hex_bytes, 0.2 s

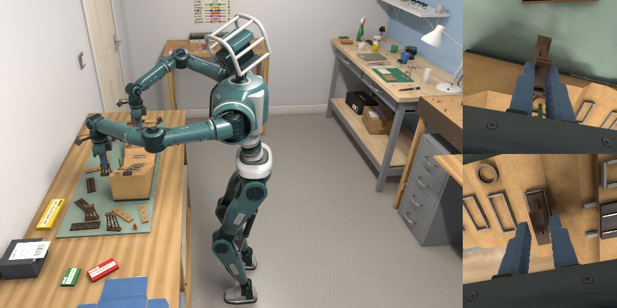R -464 905 1655, 1 100 1, -8 -1 100, 22. L -557 920 1351, 0 100 0, -11 0 99, 13. Base. Camera 1047, 0 54 84, 100 0 0

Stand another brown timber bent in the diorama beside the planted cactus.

7F681A6E27FF7FF7F1CC57EF80B5FE800800800EC9800800800
